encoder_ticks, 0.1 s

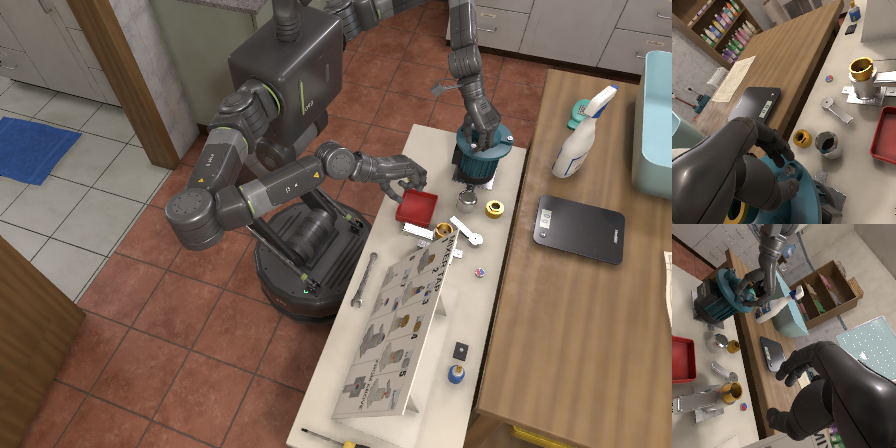R joints 110 70 -99 132 70 -38 11, 435 -155 1064, 46 8 -88, 45 84 31, 35, tips 15 22 124, 23 72 126, 6 72 125, -10 40 66, -21 39 59. L joints 114 48 -116 114 72 -49 49, 485 150 976, -1 1 -100, -90 43 1, 21, tips 15 -29 124, 24 -64 126, 6 -64 125, -10 -39 62, -22 -40 55. Torso joints 285. Base. Camera 708 -831 1976, -33 46 -82, 85 53 -4
3296,2842,924,3554,2841,1613,2172,35,15,22,124,23,72,126,6,72,125,-10,40,66,-21,39,59,3350,2599,733,3350,2863,1489,2610,21,15,-29,124,24,-64,126,6,-64,125,-10,-39,62,-22,-40,55,285,0,0,2048

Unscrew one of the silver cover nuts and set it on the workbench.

3296,2842,924,3554,2841,1613,2172,36,15,21,125,23,72,126,6,72,125,-11,40,66,-21,38,60,3320,2625,760,3281,3092,1567,2185,20,15,-29,125,24,-65,125,6,-64,125,-10,-40,63,-22,-40,57,285,0,0,2048
